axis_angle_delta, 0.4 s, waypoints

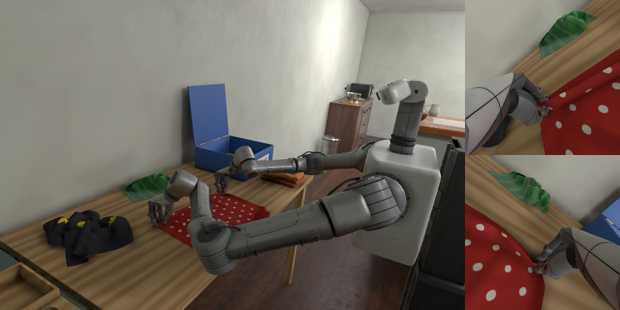R 748 -198 797, -1 0 -100, 99 -14 -1, 0, tips 17 42 135, 27 54 136, 8 58 135, -12 51 131. L 786 173 796, 1 0 -100, -100 5 -1, 0, tips 19 -50 131, 28 -60 135, 8 -61 135, -11 -55 132. Base. Camera 62 974 1426, 46 -84 -31, -86 -50 7

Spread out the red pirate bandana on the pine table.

right position: -0.1 0.0 0.9; rotation: -0.02 0.17 0.99 0.5; thumb: 0.7 4.6 -2.6; index: -0.8 -2.5 -1.3; middle: -0.2 -1.3 -0.7; ring: 0.0 0.0 0.0
left position: -0.2 0.1 0.9; rotation: 0.23 0.97 0.01 0.6; thumb: 0.3 -2.9 -1.7; index: -0.7 2.2 -1.1; middle: -0.1 1.3 -0.6; ring: 0.0 0.0 0.0
base: 0.0 0.0 0.0
